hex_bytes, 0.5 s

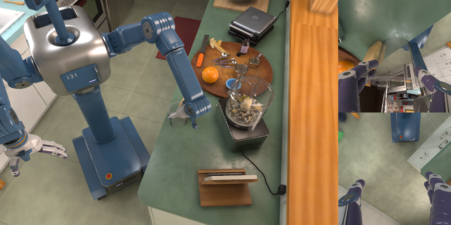R -408 722 321, 0 100 0, 88 0 47, 126, tips 0 -75 146, 12 74 147, -12 74 147. L 52 897 642, -23 84 49, -90 0 -43, 79, tips 0 51 145, 12 -43 147, -12 -46 146. Camera 1101, 0 81 58, 100 0 0

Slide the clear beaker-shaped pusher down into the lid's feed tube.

80080080080080080000080080080080080080080080080061B63638BAC1835BB27EC800800800800800800800800800
